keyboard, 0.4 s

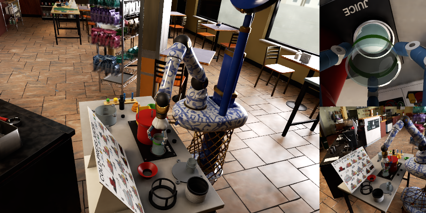R 66 773 987, 1 100 0, -50 0 -87, 66, tips 0 -41 146, 36 21 146, -34 20 146. Base. Camera 878, 4 50 87, 100 -9 0

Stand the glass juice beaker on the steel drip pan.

> r25 z5 thumb 0 -9 1 index 10 7 1 middle -9 6 1
